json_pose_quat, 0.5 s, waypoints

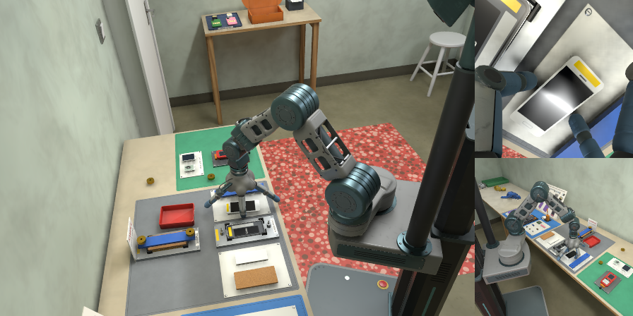R 477 21 22, 0 0 -100, 32 -95 0, 64, tips 0 -41 157, 124 0 138, 0 42 158, -123 0 139. Base. Camera 147 935 1004, 27 -74 -62, -96 -28 -8
{"arm": {"position": [0.477, 0.021, 0.022], "rotation": [0.001, -0.986, -0.164, 0.000], "gripper": 0.064, "thumb": [0.000, -0.041, 0.157], "index": [0.124, 0.000, 0.138], "middle": [0.000, 0.042, 0.158], "ring": [-0.123, 0.000, 0.139]}, "base": [0.000, 0.000, 0.000]}

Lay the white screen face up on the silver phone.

{"arm": {"position": [0.477, 0.021, 0.020], "rotation": [0.000, -0.986, -0.164, -0.002], "gripper": 0.054, "thumb": [0.000, -0.036, 0.157], "middle": [0.000, 0.037, 0.157], "ring": [-0.124, 0.000, 0.138]}}
